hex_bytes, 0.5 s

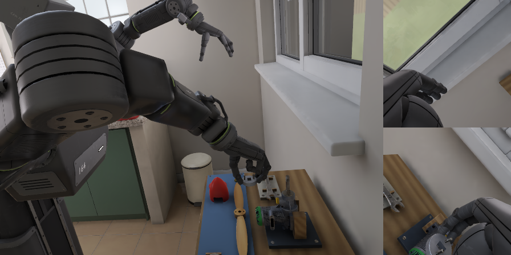R 86 314 523, 0 100 0, 99 0 13, 27, tips 13 18 104, 20 58 105, 5 57 105, -9 35 47, -18 35 43. L 73 61 902, 0 100 0, -100 0 5, 81, tips 13 10 103, 18 -89 104, 3 -90 105, -11 -90 102, -24 -88 86. Base. Camera 448, -5 31 95, 99 15 0

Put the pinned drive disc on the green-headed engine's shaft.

70DB3E71081080283EDA4800800800800800800800800800800800800800800800800800800800800800000800800800800800800800800800800800800800800800800800800
